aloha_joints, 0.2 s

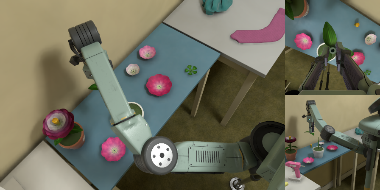R joints -55 112 72 69 75 113 -51, 763 163 244, 1 0 -100, 50 -87 1, 16. Torso joints 532. Base. Camera 330 353 942, 37 -31 -87, -73 -68 -8
[-0.952, 1.951, 1.248, 1.206, 1.308, 1.979, -0.896, 0.13, 0.532, 0.000, 0.000, 0.000]

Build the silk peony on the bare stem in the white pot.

[-1.051, 1.981, 1.186, 1.345, 1.216, 2.010, -0.873, 0.13, 0.533, 0.000, 0.000, 0.000]
